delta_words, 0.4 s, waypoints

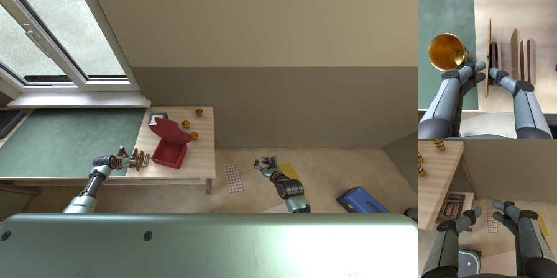R 281 697 297, -11 64 76, 99 0 15, 18, tips 0 -18 146, 12 17 146, -12 17 146. L -484 809 347, -7 90 44, 99 11 -8, 5, tips 0 12 145, 12 -11 147, -12 -11 147. Base. Head 0 57. Camera 847, 0 85 53, 100 0 0

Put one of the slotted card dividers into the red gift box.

R right 0 open 1t500499499i500500500m500500500 L up 3 near 1 close 5t500496500i500506500m500506500
